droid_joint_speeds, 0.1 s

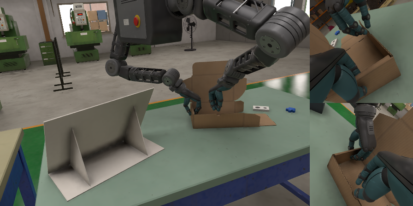R joints 8 73 -62 131 59 -36 -35, 226 -185 105, 0 -5 -100, 9 99 -5, 9, tips 15 34 124, 21 57 126, 4 59 125, -13 58 122. L joints -19 19 -61 115 -27 -56 34, 186 -63 47, 0 -2 -100, -82 58 -1, 3, tips 13 -34 121, 17 -52 124, 3 -52 124, -12 -53 121. Torso joints 507. Base. Camera -525 -903 521, 47 81 -35, 85 -52 -7

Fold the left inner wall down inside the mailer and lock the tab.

[0.24, -0.28, -0.17, 0.06, 0.26, -0.65, -0.81, 1.00, 0.000, 0.012, 0.000, 0.000, -0.013, -0.004, 0.000, -0.013, 0.000, 0.000, -0.015, 0.000, 0.00, 0.00, 0.00, 0.00, 0.00, 0.00, 0.00, 1.00, 0.000, 0.000, 0.000, 0.000, 0.000, 0.000, 0.000, 0.000, 0.000, 0.000, 0.000, 0.000, 0.000, 0.000, 0.000, 0.00]
